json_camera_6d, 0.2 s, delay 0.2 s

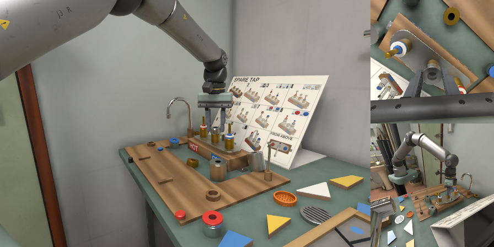R 104 15 719, 4 97 23, -95 -4 32, 35. Base. Camera 285, -4 -97 -23
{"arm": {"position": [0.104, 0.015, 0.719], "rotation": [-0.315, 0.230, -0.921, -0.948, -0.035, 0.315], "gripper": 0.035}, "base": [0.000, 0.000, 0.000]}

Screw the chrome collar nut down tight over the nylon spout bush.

{"arm": {"position": [0.104, 0.024, 0.721], "rotation": [-0.315, 0.230, -0.921, -0.948, -0.035, 0.315], "gripper": 0.026}, "base": [0.000, 0.000, 0.000]}
